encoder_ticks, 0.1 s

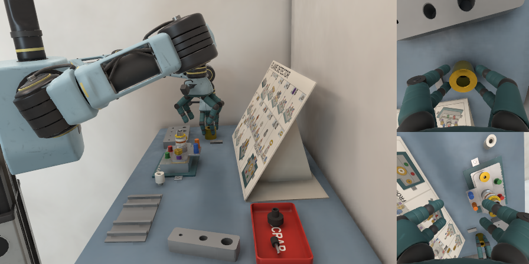R joints 110 18 -102 89 -71 84 119, 466 -22 157, 0 0 -100, -63 77 0, 61, tips 19 -38 120, 19 38 120, -19 38 120, -19 -39 120. L joints 95 23 -112 51 -74 77 75, 618 221 38, 0 0 -100, 65 76 1, 44, tips 19 30 131, 19 -30 131, -19 -30 131, -19 30 131. Torso joints 672. Base. Camera 82 -861 423, 39 87 -31, 90 -43 -8
3301,2256,885,3066,1240,3009,3401,61,19,-38,120,19,38,120,-19,38,120,-19,-39,120,3125,2314,771,2629,1207,2921,2897,44,19,30,131,19,-30,131,-19,-30,131,-19,30,131,672,0,0,2048

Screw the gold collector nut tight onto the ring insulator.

3309,2323,882,3016,1238,3049,3290,61,19,-39,120,19,38,120,-19,38,120,-19,-39,120,3125,2314,771,2629,1207,2921,2897,44,19,30,131,19,-30,132,-19,-30,132,-19,30,132,672,0,0,2048
